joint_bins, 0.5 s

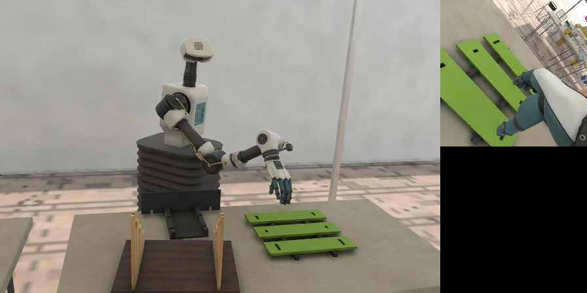R joints 51 1 77 -22 -91 25, 642 -303 122, -3 -7 -100, 84 -54 2, 90, tips 15 -6 125, 21 99 125, 4 99 126, -12 100 122, -27 98 106. Torso joints 280. Base. Camera 1142 -1732 746, -45 85 -28, 87 49 5

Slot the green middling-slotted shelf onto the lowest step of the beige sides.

133 107 81 96 149 195 238 128 128 128 128 128 128 128 128 128 128 128 128 128 128 128 128 128 128 128
